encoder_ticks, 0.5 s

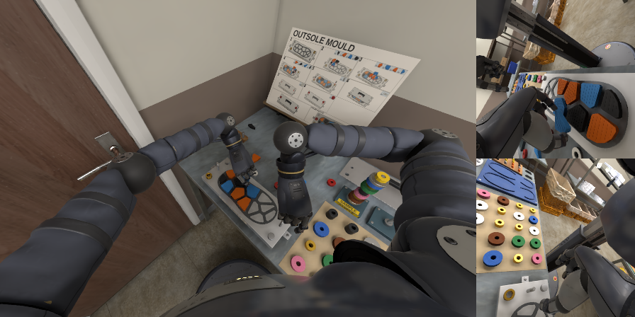R joints 66 56 -76 134 113 -100 -95, 244 -202 173, 0 0 -100, -100 7 0, 49, tips 15 3 125, 15 91 125, 7 43 74, -10 40 66, -22 39 59. L joints 70 -8 -88 48 114 -91 -139, 448 -133 76, -5 -38 -93, 100 -9 -1, 30, tips 15 -16 124, 15 -78 125, 6 -44 65, -10 -42 57, -22 -41 52. Torso joints 726. Base. Head -14 52. Camera 123 -19 630, 60 -15 -79, -25 -97 0
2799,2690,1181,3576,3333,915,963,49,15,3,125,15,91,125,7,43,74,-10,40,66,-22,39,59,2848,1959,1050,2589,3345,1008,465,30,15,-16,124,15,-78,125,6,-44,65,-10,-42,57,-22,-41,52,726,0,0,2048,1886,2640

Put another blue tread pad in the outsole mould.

2800,2690,1181,3577,3335,915,964,50,15,3,125,15,90,125,7,44,73,-10,40,65,-21,38,59,2863,1879,958,2656,3309,857,249,14,15,-23,123,16,-71,124,6,-45,65,-10,-42,58,-21,-41,53,725,0,0,2048,1887,2640
